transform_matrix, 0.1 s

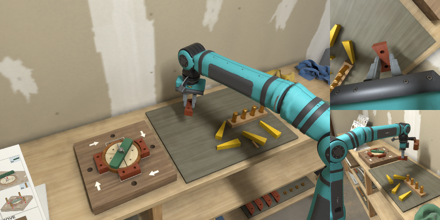R 610 347 996, 1 0 -100, 36 93 0, 23. Camera -212 538 1710, 74 -8 -67, -11 -99 -1
matrix: -0.931 0.364 0.008 0.610 0.364 0.931 -0.004 0.347 -0.008 -0.001 -1.000 0.996; gripper: 0.023

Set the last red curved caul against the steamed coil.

matrix: -0.821 0.571 -0.001 0.585 0.571 0.821 -0.001 0.435 0.001 -0.001 -1.000 0.996; gripper: 0.000
